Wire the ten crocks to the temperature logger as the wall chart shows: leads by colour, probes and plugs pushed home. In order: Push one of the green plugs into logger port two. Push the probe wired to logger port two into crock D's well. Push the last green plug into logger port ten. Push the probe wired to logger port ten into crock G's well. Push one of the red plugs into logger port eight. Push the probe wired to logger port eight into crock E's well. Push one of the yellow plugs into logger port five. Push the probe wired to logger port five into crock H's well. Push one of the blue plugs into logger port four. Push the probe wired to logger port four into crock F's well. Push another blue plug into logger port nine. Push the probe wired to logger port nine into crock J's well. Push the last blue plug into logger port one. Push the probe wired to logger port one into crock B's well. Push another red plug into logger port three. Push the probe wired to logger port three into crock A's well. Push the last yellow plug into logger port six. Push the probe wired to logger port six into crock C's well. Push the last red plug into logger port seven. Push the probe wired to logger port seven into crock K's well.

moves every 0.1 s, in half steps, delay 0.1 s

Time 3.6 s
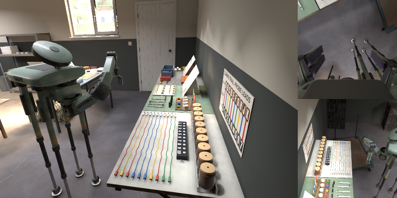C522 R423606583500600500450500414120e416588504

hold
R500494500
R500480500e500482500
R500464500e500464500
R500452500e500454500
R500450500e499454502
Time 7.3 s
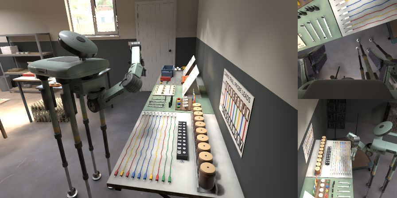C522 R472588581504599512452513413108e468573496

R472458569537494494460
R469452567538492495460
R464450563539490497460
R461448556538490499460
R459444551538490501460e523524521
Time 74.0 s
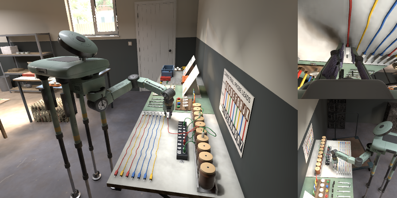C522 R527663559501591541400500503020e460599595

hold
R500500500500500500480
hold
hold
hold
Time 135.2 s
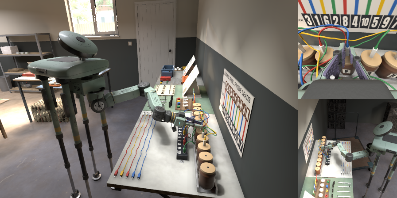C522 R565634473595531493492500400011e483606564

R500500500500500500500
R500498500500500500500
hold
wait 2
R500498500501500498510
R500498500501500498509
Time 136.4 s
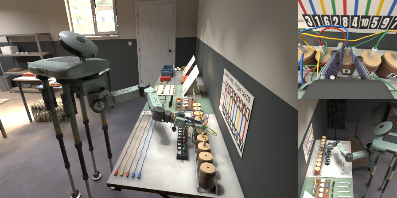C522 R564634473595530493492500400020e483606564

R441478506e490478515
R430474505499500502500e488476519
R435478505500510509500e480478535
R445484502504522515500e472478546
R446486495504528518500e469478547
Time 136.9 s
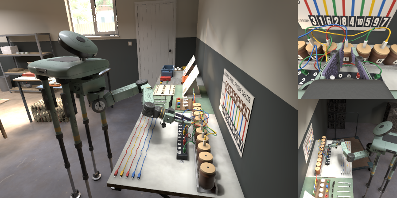C522 R548629474593534487487500401020e479602570

R445488488504530520500e470478541
R445488479505530521500
R446488475508532520500
R447492471508532520500
R449496468508530520500e488478505
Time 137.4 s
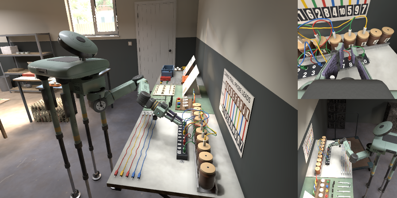C522 R532625469577552464457501410020e472595580

R449496463511530519500
R448496461512530517500
R449502459512532517500
R447504458512532517500e508490479
R448506456514530516500e513486471
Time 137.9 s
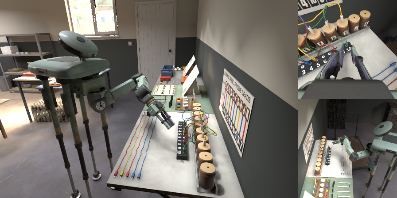C522 R518625458555567451433500425020e472591577

R449506454515530514500e518492464
R449510454515530514500e522500460
R448514452516532513500e523500454
R450516452517530511500e524500447
R448518452517530511500e523498440
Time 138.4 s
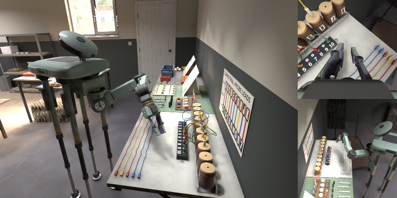C522 R505628446534579449416501445020e476590568

R452520453517530511500
R453522452520530510500
R455526452521530508500
R456528453520530505500
R458530454518530505500e513502426
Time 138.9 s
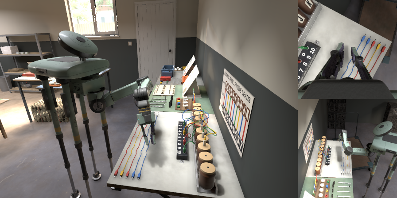C522 R492634433513590458404500471020e483591551

R463530454519530503500e509502424
R466532456519530503500e506506420
R468536457521530502500
R474538458521530499500
R480538461518528500500
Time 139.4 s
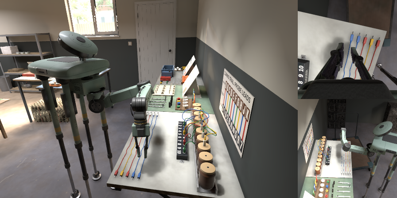C522 R483643421500597474400500499020e486592529

R486532470516522499500
R492524480510516498500
R498512490505510498500
hold
hold
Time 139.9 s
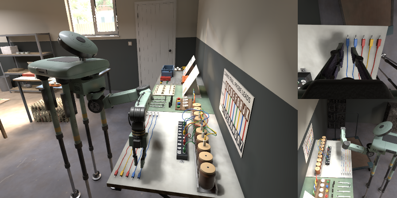C522 R480649415497599485401500516020e485596514

hold
R500532500e503506504
R500564500498502499500
R500568500
R500552500
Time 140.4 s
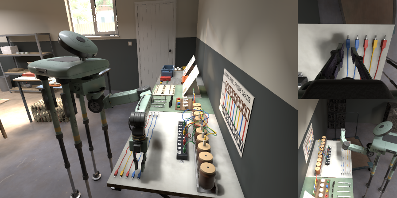C522 R480658415498599484401500517020e486598515

R500530500
R500518500
hold
R500502500
R500500500500500500480
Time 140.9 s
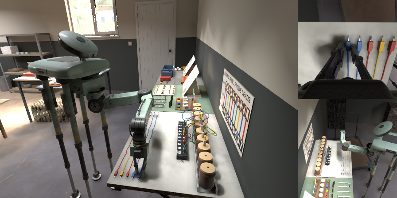C522 R480664415498599484401500517020e487603515

hold
hold
hold
hold
hold
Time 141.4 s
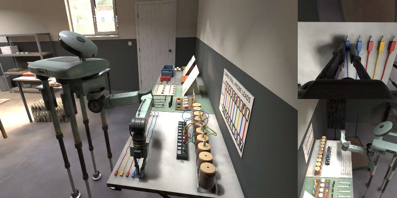C522 R480664415498599484401500517011e487603515

hold
hold
R502482501502510501500
R505462503503520499500e496482496
R510446503503530499500e494476495
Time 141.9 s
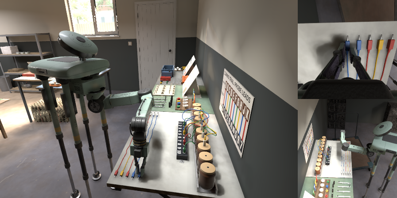C522 R481660415497599485403500524011e486601515

R514436503504536497500e493478492
R518434505505538498500e491476487
R521432506508538497500e488472483
R523438507509536496500e487472478
R526440506510536494500
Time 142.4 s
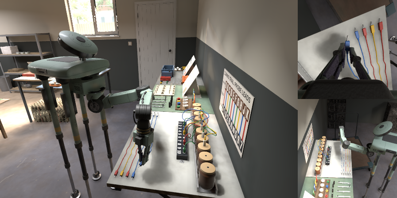C522 R485644417495599491415500553011e485596512

R529442508509536491500
R533442510510536489500
R534446513511536488500
R536448514513536484500e480464481
R538452514513532482500e480464486
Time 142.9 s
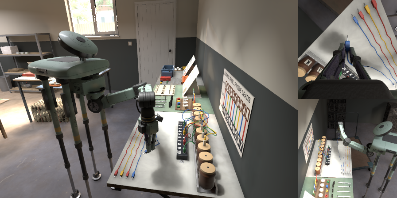C522 R494629419502600501438500578011e481589506

R541454516512532481500e484468492
R542460519510530480500
R546462521512530477500
R545466522511528474500
R546472523510528471500
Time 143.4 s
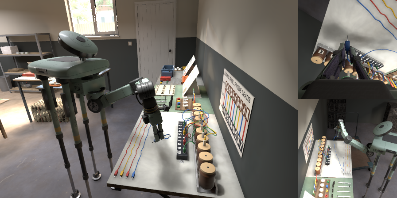C522 R505617425522597509463500593011e477581505

R546476525508526471500
R545480527508524471500
R544486529506522470500e509498545
R543490531505520469500e518514549
R542496532504518466500e520520553
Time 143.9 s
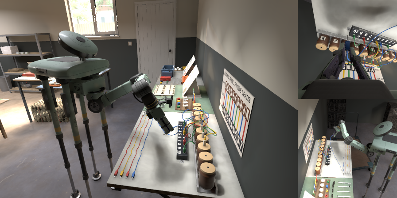C522 R517612432550586507485500599011e477576514

R542500532502516465500e521526556
R539508533502516465500e521530556
R539512533501514462500
R537518534500512464500e511520559
R534524535500510464500e515538555
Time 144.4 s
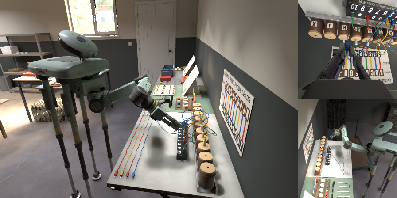C522 R528613441577564500500500600011e482583530

R532532534499508462500e513540554
R530540533497508461500
R526552533497506462500
R521566533497506462500
R517584529497504465500
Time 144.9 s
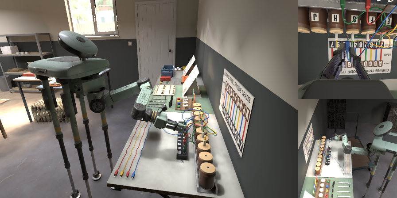C522 R536624451594534493508500600011e485591543

R513594522498502472500
R507584513498500481500
R500560504
R499532502
R500510500500500500500
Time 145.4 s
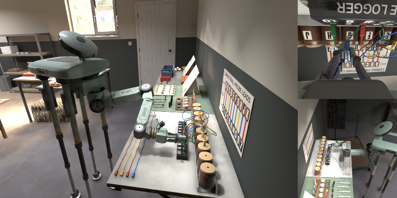C522 R538645455598516491509500600011e488604545

hold
hold
hold
R501516503497500501500
R501532503e503514499
R501534503e503514495
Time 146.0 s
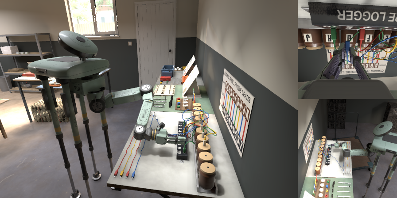C522 R538648455598516491509501600011e488606545

R500522500499500502500
R500518500
R500520500
R503528499500500504500
R503528499
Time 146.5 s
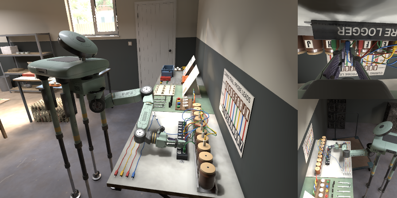C522 R539653455598516491509502600011e489609544

R503526499
R503522499
R500506500501500503500
R500498500502502501500
R500496500
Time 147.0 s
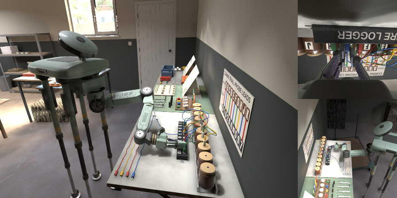C522 R538654455598516491509502600011e489610543

R500496500500500500500
hold
hold
R500496500499500497510
R500496500499500497509
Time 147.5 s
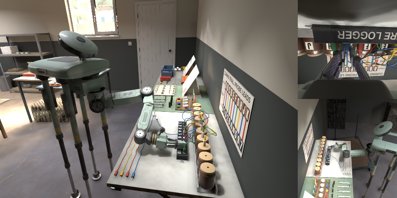C522 R539654455598516491509502600011e489610544

R498498499500500500500
hold
R488500501
R469496504
R448490505
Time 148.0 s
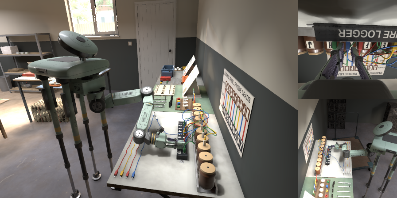C522 R536653455598516491509502600020e489609544

R431486508
R438482511503496508500
R462474517506492519500
R481466524506488528500e494474517
R490464533503486533500
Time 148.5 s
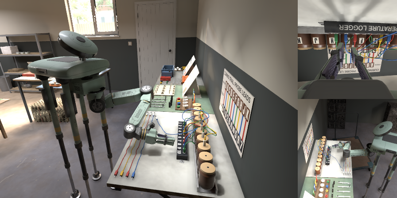C522 R523648458597525494506500600020e488607544

R492466543501484534500
R495468551499482533500e486466538
R497470559499480533500e480452539
R498472566497478532500e475446546
R499478569495478531500e474456547
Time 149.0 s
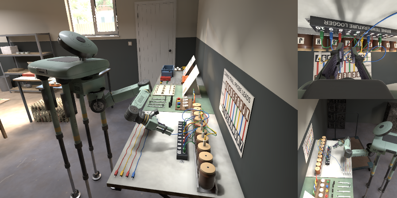C522 R521639472584553509490500599020e484599554

R497480572495478531500e477478551
R497482577495476529500e478496552
R497486581493474528500e470482554
R495490580492472525500e465472552
R494492584493472523500e468488551
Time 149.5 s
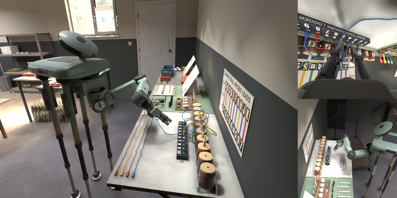C522 R520634492563575521468501595020e477592568

R492498583491470522500e471504553
R492500583490470520500e463490551
R490504582491468518500e458480548
R487504583492466516500e462494548
R486508580491466513500e466506546
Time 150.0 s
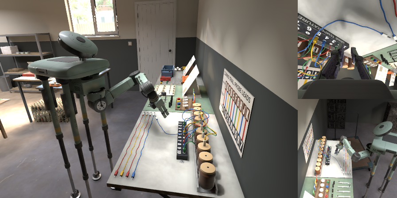C522 R516634517539588528440501580020e465589585

R486512576492466512500
R484514572490464511500e462500539
R484514568491464509500e456482534
R484516563495464506500e459482529
R484516559496464504500e470498525
